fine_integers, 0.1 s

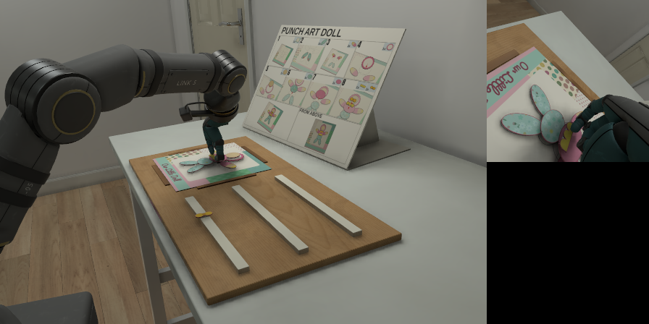R 441 349 812, 1 -5 -100, -7 100 -5, 27, tips 13 12 90, 13 67 91, 5 37 62. Camera 334 -497 1129, 18 91 -36, 97 -22 -7
44084,34910,81151,-1037,31325,-730,2711,1337,1222,9019,1337,6697,9116,537,3687,6193

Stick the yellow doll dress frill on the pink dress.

44129,34203,80691,-1045,31337,-792,2734,1342,1216,9012,1307,6749,9112,538,3688,6204
